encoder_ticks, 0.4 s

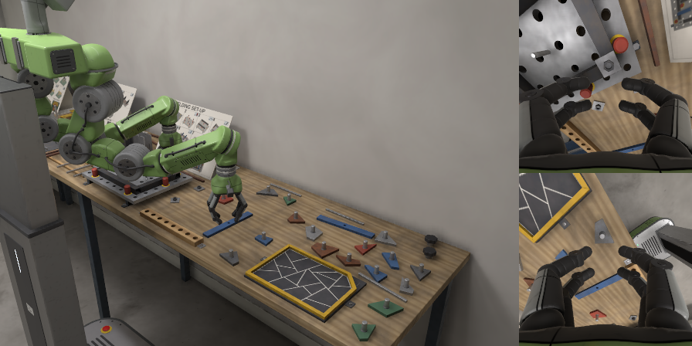R joints 59 -29 91 51 118 150 -85, 277 -523 154, 0 0 -100, -81 58 1, 37, tips 19 -27 147, 18 27 147, -18 26 146, -18 -26 146. L joints -24 -2 58 56 57 -144 -129, 497 11 109, 2 0 -100, 86 -51 2, 40, tips 19 28 131, 18 -28 131, -18 -28 131, -18 28 131. Torso joints 787. Base. Camera -615 -1418 873, 69 59 -41, 65 -76 0
2719,1723,3081,2628,3394,3753,1082,37,19,-27,147,18,27,147,-18,26,146,-18,-26,146,1772,2026,2705,2687,2693,412,576,40,19,28,131,18,-28,131,-18,-28,131,-18,28,131,787,0,0,2048

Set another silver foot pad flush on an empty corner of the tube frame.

2718,1722,3081,2628,3394,3753,1083,37,19,-26,146,18,26,146,-18,26,146,-18,-25,146,1679,1964,2819,2615,2675,436,955,40,18,28,131,18,-28,131,-18,-27,131,-18,28,131,787,0,0,2048
